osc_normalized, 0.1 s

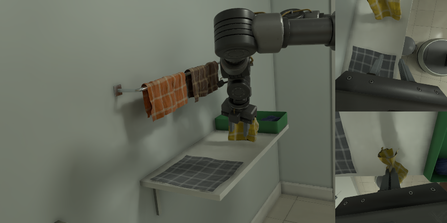R 618 -59 953, 0 0 -100, 21 -98 0, 3. L 542 146 955, 24 -42 -87, -96 -1 -27, 42. Base. Camera 41 1253 1339, 57 -79 -23, -82 -56 -12

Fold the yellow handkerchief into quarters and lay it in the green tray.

[0.000, 0.000, 0.000, 0.000, 0.000, 0.000, 1.00, 0.000, 0.000, 0.000, 0.000, 0.000, 0.000, 0.23, 0.000, 0.000, 0.000]
